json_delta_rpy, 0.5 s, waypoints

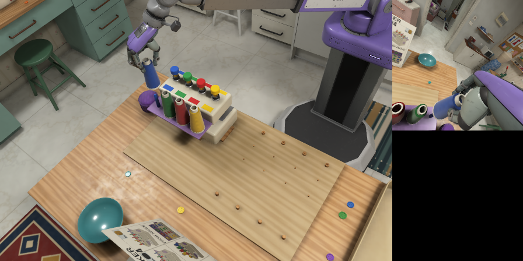R 827 -387 374, 0 0 -100, 92 -40 0, 28, tips 15 23 122, 24 65 123, 6 67 123, -8 29 64, -17 31 56. Base. Camera 1230 266 1037, -37 -45 -81, -65 75 -11

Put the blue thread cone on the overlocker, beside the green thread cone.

{"arm": {"position": {"x": 0.6, "y": -12.2, "z": -42.3}, "rotation": {"roll": -0.3, "pitch": -0.1, "yaw": -0.1}, "grip": 0.14, "thumb": {"thumb_x": 2.4, "thumb_y": 23.5, "thumb_z": -7.9}, "index": {"index_x": -1.8, "index_y": -11.3, "index_z": -2.6}, "middle": {"middle_x": -0.4, "middle_y": -11.8, "middle_z": -4.5}, "ring": {"ring_x": -0.4, "ring_y": 0.3, "ring_z": -1.1}, "little": {"little_x": 0.9, "little_y": -0.8, "little_z": 1.4}}, "base": {"forward": 0.1, "left": 0.5, "turn_left": 0.0}}
